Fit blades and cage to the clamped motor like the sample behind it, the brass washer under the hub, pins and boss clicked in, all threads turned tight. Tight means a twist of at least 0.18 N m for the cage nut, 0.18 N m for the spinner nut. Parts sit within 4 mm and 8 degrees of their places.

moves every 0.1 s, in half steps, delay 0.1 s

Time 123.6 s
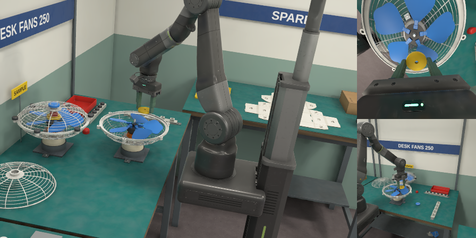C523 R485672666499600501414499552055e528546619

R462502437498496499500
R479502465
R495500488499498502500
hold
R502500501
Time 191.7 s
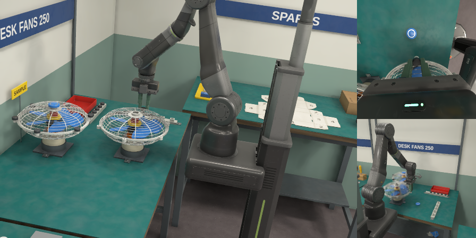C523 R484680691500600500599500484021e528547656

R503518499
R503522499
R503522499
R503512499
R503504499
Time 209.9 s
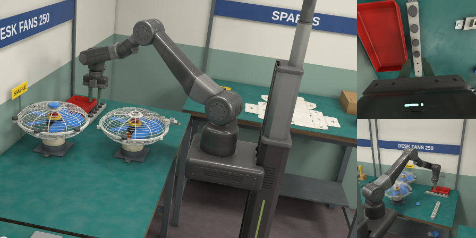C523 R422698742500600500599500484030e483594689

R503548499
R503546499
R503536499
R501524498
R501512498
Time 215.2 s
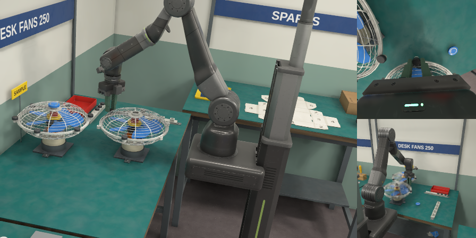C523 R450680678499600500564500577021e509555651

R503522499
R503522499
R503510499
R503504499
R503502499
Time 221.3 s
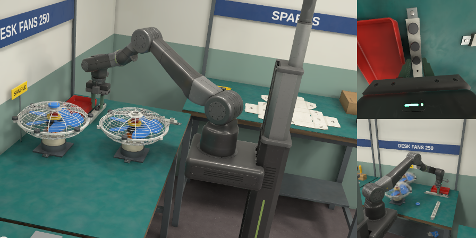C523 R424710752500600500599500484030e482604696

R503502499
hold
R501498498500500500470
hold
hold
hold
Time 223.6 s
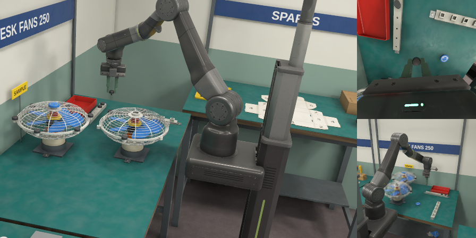C523 R446674720499600501599501513021e506562671

R560464411498478499500
R560468411500478500500
R562472410500478500500
R563476409499480497500
R563478409498480499500
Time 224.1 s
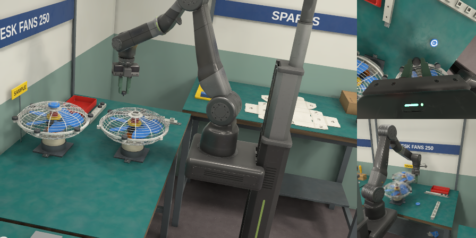C523 R462665696499600500594501533021e524549656

R563482409498478499500
R563486409500478500500
R561492408500478500500
R561496408498478499500
R563498409498478499500
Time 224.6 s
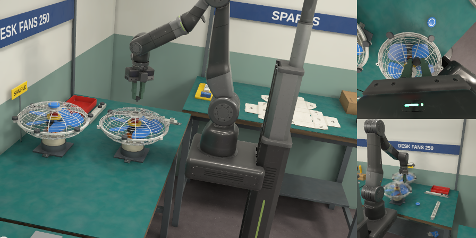C523 R479661671499600501586500551021e544542644

R564502407498478499500
R562506406498478499500
R561510408498478499500
R561518409498478499500
R556526414498480499500
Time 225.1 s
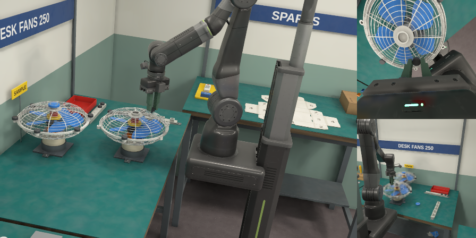C523 R496662646499600501573500568021e563540641

R542536434498484499500
R526540457498488499500
R510526480
R503510495
hold
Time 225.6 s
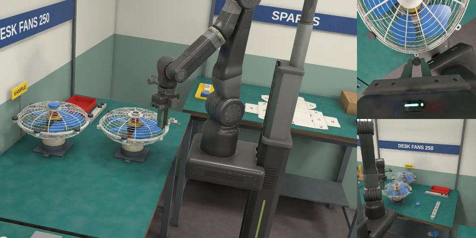C523 R506670631500600500564500577021e564540641

hold
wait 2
R497500501
hold
R497500501
hold
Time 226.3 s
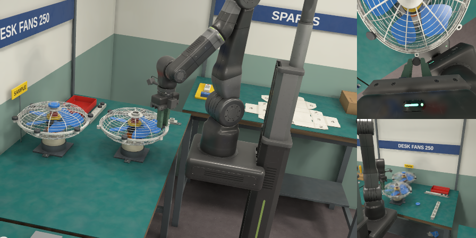C523 R506671631500600500564500577021e563540641

hold
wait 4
R502522501
R503542504
R501544503
R500534500
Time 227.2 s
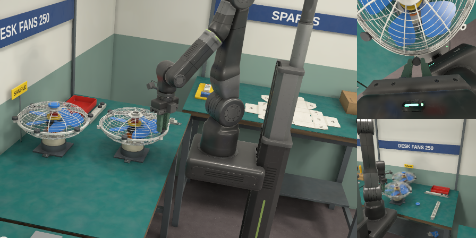C523 R506676632500600500564500577021e558540639

R500522500
R502516501
R502516501
R502520501
R502524501
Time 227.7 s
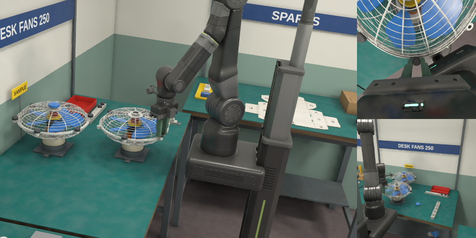C523 R506680632499600500564501577021e551541635

R502518501
R502512501
R502506501
R502504501
hold
hold
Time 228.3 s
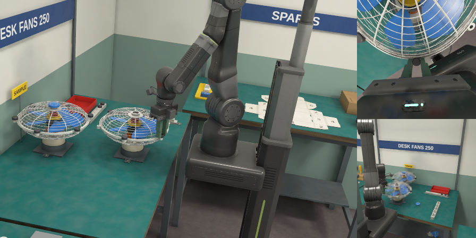C523 R506681632499600500564501577021e550541635

R502502501
R502498501
hold
hold
hold
R502498501500500500510
R502498501500500500509
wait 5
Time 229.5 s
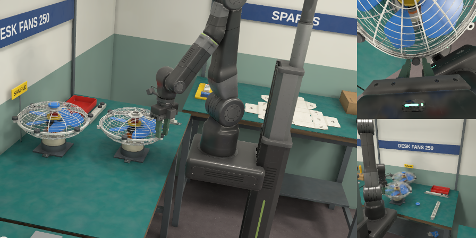C523 R506681632499600500564501577030e550541635

hold
R496470503500502500500
R492442512500504500500
R482430536500508500500
R466436559500514500500
R450452578500518500500
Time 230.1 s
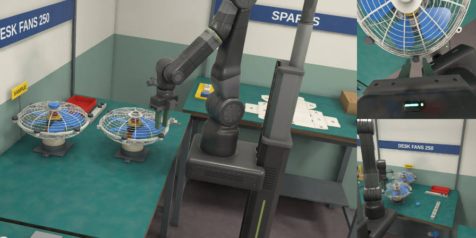C523 R504671635499600500566501575030e562540641

R443470588503520499500
R442484594503522499500
R442492594502522501500
R441498596502522501500
R441504596501520498500
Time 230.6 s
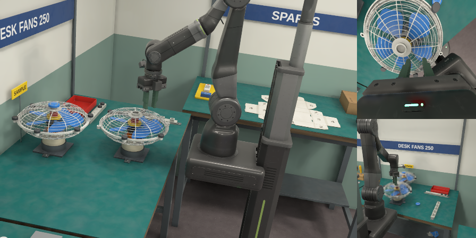C523 R490663658499600499579501561030e555540642

R442512594501520498500
R442516594502522501500
R442520594502522501500
R442524594502520501500
R443528592502520501500
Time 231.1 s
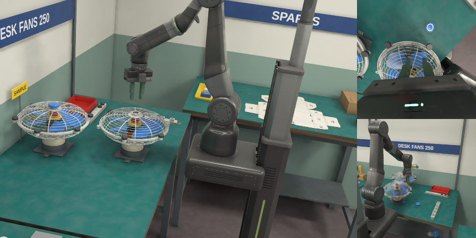C523 R474665683500600499590500544030e534545650

R446528591502520501500
R447530590502522501500
R445534589502522501500
R445536589502520501500
R448536588502520501500
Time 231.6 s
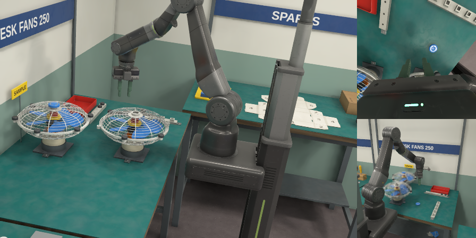C523 R459673708500600500596500526030e515555664

R448536586502520501500
R447536585502520501500
R448538586500520500500
R448538586500520500500
R448538586502520501500
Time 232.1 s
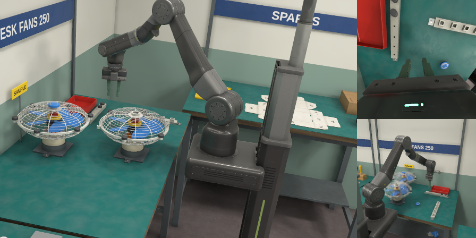C523 R444683732500600500600500508030e499571680

R447540583502520501500
R448540582501518503500
R452540579501518503500
R460534567502516501500
R469526549502512501500
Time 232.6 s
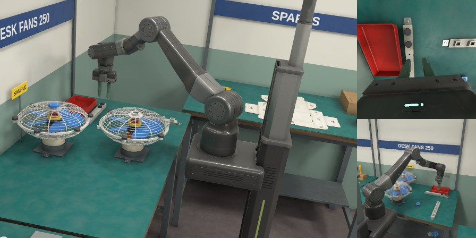C523 R430694755500600500599500490030e487594695

R482512527502506501500
hold
hold
hold
hold
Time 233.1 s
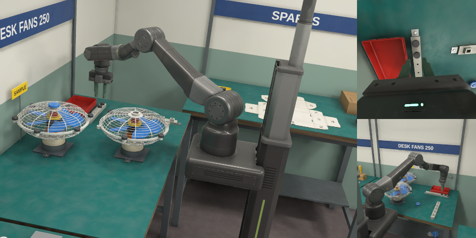C523 R426698763500600500599500484030e484604700

hold
R504496497
hold
R502496496
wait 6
R504516497
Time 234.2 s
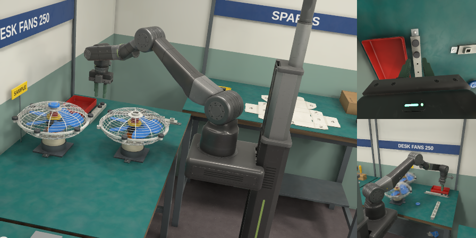C523 R426698762500600500599500484030e484603699

R504536497
R502546496
R501546498
R501536498499500502500
R504524497
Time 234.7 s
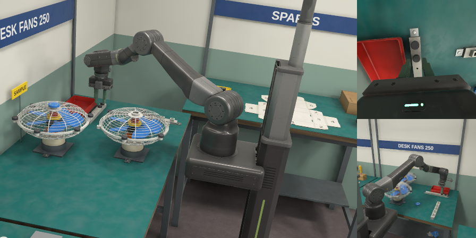C523 R426707762500600500599500484030e483608701

R501510498
R501502498
hold
R502498496500500500470
hold
R501496498
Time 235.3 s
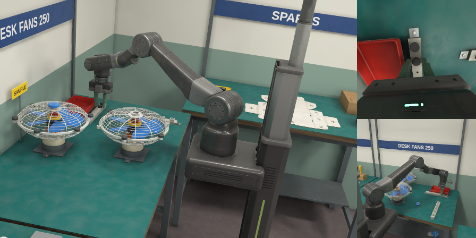C523 R426711762500600500599500484030e482610701

hold
R503498499
hold
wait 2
R501474498
R504446496500502500500
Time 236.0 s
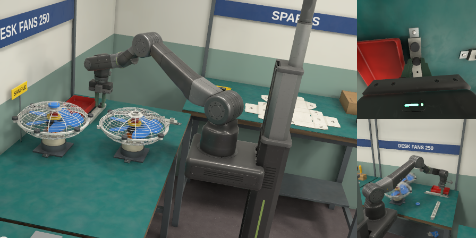C523 R426711762500600500599500484021e482610701

R516420481502508501500
R530414466500512500500
R545416449500518500500
R558430437499520497500
R565442427499522497500
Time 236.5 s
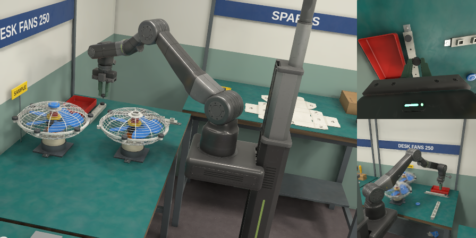C523 R432692756499600500597501475021e489591695

R570452423500524500500
R573458420500524500500
R573462420500524500500
R573468420498526499500
R574470418498526499500
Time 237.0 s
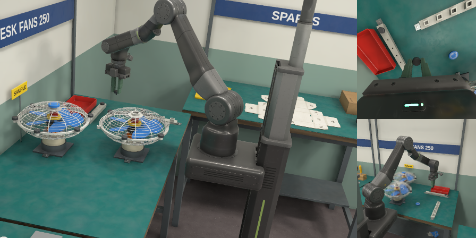C523 R450680736499600501589501455021e504567681

R574472418500526500500
R575474417500524500500
R575478417498524499500
R575480417498526499500
R577482417500526500500
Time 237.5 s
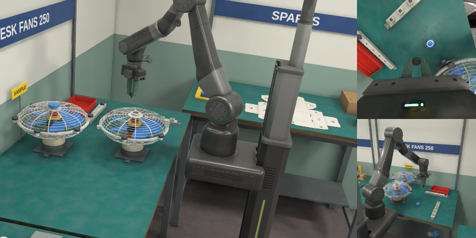C523 R470673714499600500576501435021e521552666

R577484417501526498500
R577486417498526499500
R575490417498526499500
R577492417498526499500
R577494417500524500500
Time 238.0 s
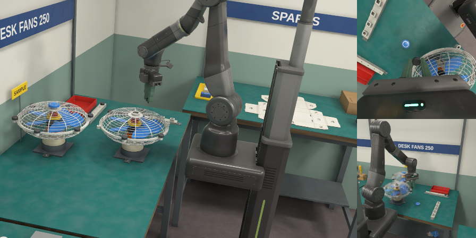C523 R490669691499600501557501418021e541543652

R575496417500524500500
R574500418498524499500
R560508434498522499500
R543516454498516499500
R520512477
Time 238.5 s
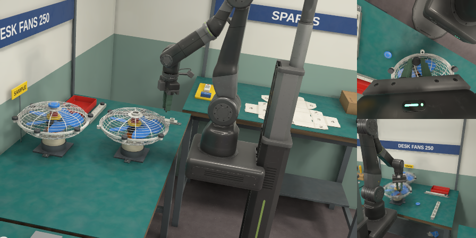C523 R510669670499600501538501407021e563540642

hold
hold
R500500500
hold
hold
hold
